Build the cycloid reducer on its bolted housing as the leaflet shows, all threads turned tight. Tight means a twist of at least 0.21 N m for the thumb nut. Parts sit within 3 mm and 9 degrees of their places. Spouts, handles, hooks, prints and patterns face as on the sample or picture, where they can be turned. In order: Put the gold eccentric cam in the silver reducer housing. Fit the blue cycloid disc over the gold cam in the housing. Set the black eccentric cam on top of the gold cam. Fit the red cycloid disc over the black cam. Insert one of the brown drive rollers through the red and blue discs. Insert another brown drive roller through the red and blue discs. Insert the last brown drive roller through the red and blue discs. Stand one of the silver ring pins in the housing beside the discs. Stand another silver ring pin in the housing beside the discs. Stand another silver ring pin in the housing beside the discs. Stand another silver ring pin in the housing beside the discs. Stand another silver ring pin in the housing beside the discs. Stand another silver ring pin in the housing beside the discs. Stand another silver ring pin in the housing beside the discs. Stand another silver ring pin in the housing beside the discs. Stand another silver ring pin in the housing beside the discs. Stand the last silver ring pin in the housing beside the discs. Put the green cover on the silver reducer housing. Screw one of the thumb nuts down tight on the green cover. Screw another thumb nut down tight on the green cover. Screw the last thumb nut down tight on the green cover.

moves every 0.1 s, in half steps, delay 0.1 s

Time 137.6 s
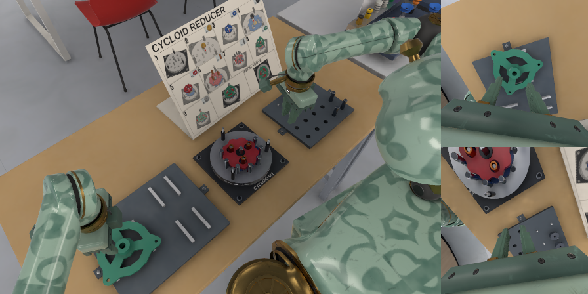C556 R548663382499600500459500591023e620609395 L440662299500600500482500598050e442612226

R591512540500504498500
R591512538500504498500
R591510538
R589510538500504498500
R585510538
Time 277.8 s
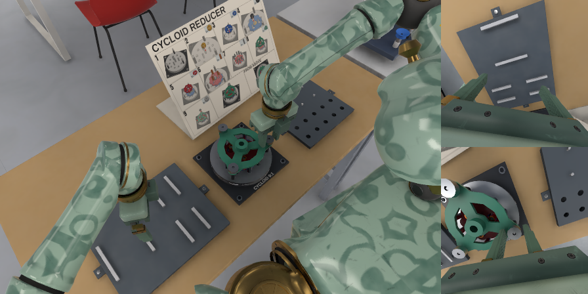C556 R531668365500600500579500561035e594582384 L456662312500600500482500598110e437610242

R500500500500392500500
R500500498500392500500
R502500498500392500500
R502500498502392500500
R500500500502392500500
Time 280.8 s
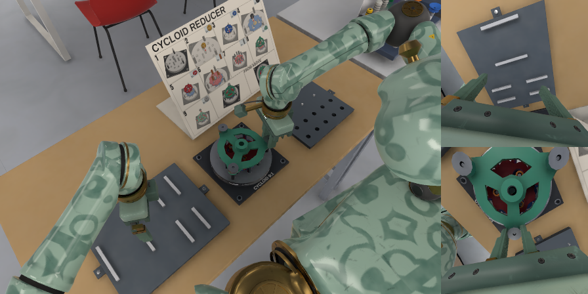C556 R531668365500600500474500597025e598597390 L456662312500600500482500598110e437610242

R502496500500610500500
R502496500500608498500
R502496500498608500500
R502496500500610500500
R502496500500610500500
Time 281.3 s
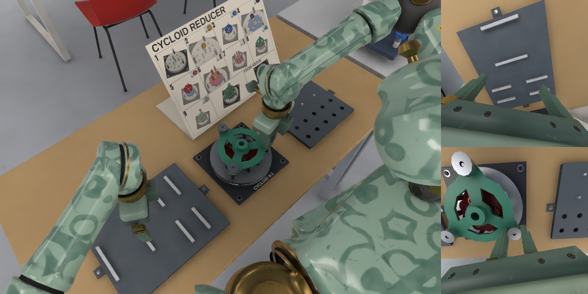C556 R531668365500600499571501571025e595586386 L456662312500600500482500598110e437610242

R502496500500608500500
R502496500500608500500
R502496500500610500500
R502496500500608498500
R502496500500604498500
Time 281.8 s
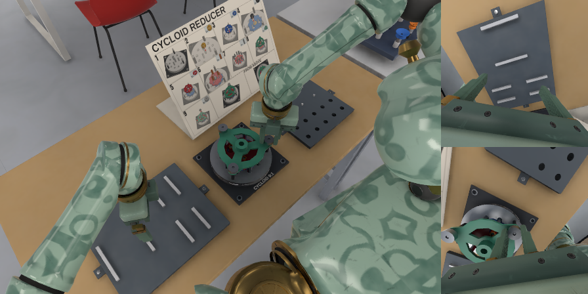C556 R531668365500600500597500474025e591575379 L456662312500600500482500598110e437610242

R502496500500584500500
R502496500500560500500
R502496498500536500500
R500496498500520500500
R500496498500510500500
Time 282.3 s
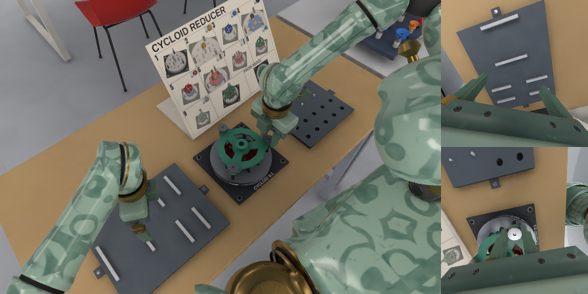C556 R531668365500600499565500424027e587568372 L456662312500600500482500598110e437610242

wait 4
R500494498
hold
hold
R500494498500532500500e486480475
R500494498500558500500e471460445
R502494498502542500500
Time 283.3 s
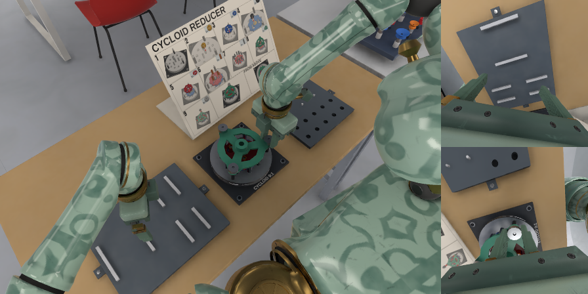C556 R531668365500600499556499417027e586566369 L456662312500600500482500598110e437610242

hold
R502496500500502500500
hold
hold
hold
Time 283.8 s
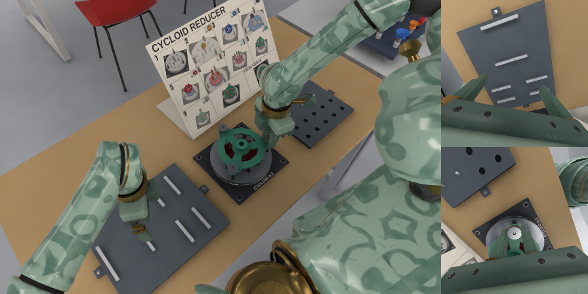C556 R531668365500600500539500408027e583562364 L456662312500600500482500598110e437610242

hold
R502496498500500498510
R502496498500500498509
hold
hold
R502496500
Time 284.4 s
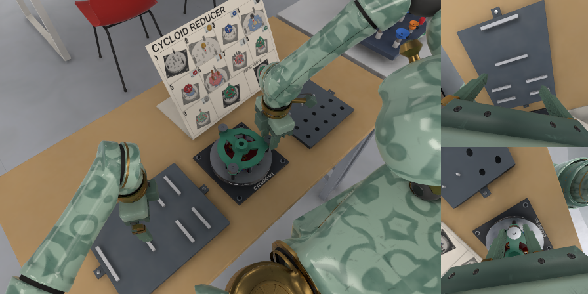C556 R531668365500600500539500408036e583562364 L456662312500600500482500598110e437610242

R502482500
R508470505500496500540
R538472525500484500540
R568482544500470500540e573490533
R585490556500462500540e594504548 L502498500
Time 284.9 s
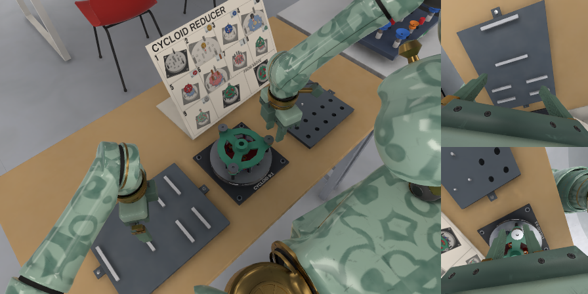C556 R537662369500600500547500412036e589560365 L456662312500600500482500598110e437610242

R591496560500460500540e611524560
R591498560500460500540e623542561
R591498558500460498540e630558556
R589498558500460498534e629572545
R583498556500462498500e618576530
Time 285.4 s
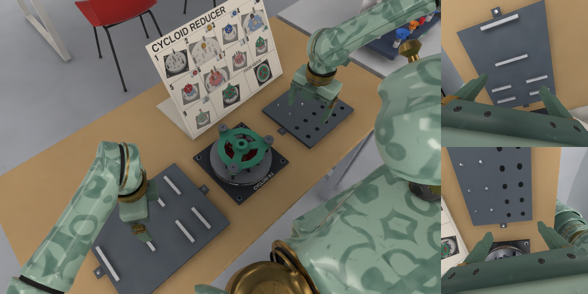C556 R561661385500600500577500436107e620568381 L456662312500600500482500598110e437610242

R565500542500472498500e587562516
R542500528502484498500e556544507
R519498514502492498500
hold
hold
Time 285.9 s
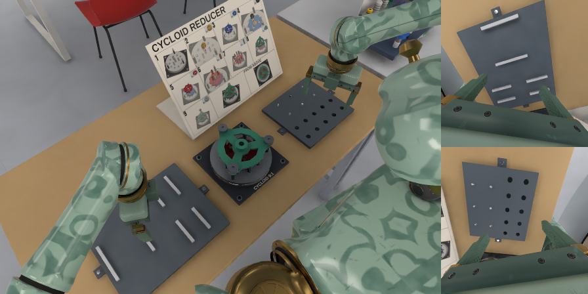C556 R573661394500600500588500452110e641582385 L456662312500600500482500598110e437610242

hold
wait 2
R500500500
R500502500
hold
hold
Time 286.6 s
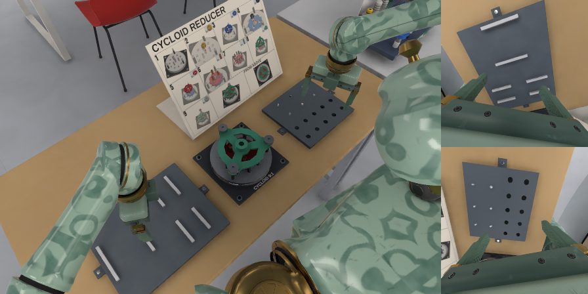C556 R573661394500600500588500452110e641582385 L456662312500600500482500598110e437610242

hold
hold
hold
hold
hold
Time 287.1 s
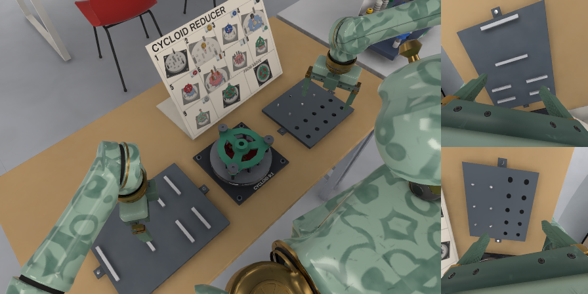C556 R573661394500600500588500452110e641582385 L456662312500600500482500598110e437610242

hold
hold
hold
hold
hold
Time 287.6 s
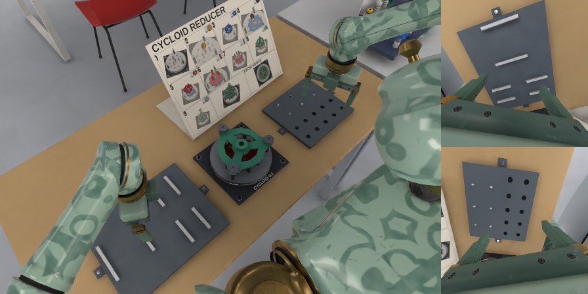C556 R573661394500600500588500452110e641582385 L456662312500600500482500598110e437610242

done
